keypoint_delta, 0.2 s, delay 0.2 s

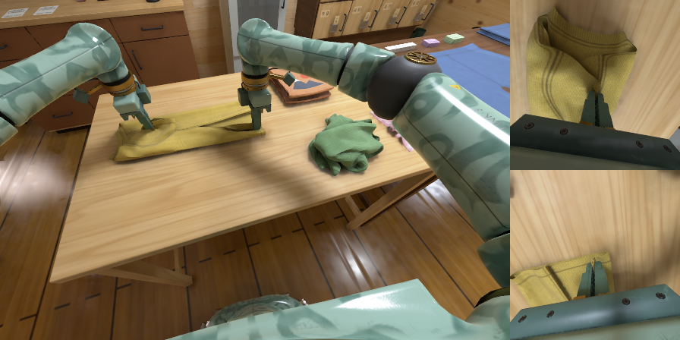R 3 388 429, 1 100 -9, 30 -9 -95, 3. L -317 380 424, -2 100 9, -31 -9 95, 3. Base. Head -11 56. Camera 410, 0 83 56, 100 0 0

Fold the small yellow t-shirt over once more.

R500499503496501512504498487 L501499495497498512505500488
